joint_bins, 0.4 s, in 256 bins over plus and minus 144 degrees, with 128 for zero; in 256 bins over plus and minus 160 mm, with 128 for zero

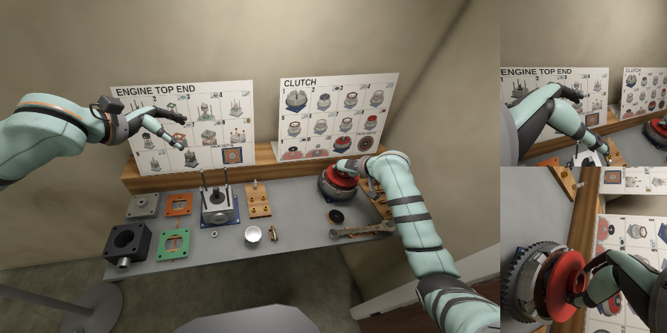R joints 15 35 11 98 64 -79 -35, 523 -420 940, 39 -40 -83, 69 72 -2, 27, tips 13 11 105, 13 65 105, 5 37 53. L joints 58 65 -36 123 80 -61 108, 479 88 1195, 6 -78 -62, -100 -4 -4, 81, tips 13 10 103, 18 -89 104, 3 -89 105. Torso joints 315. Base. Camera 105 -13 1447, 69 -11 -71, -14 -99 1

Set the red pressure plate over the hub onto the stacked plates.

128 128 128 128 128 129 127 38 128 128 128 128 128 128 128 128 128 128 128 128 128 128 128 128 255 128 128 128 128 128 128 128 128 128 128 128 128 128
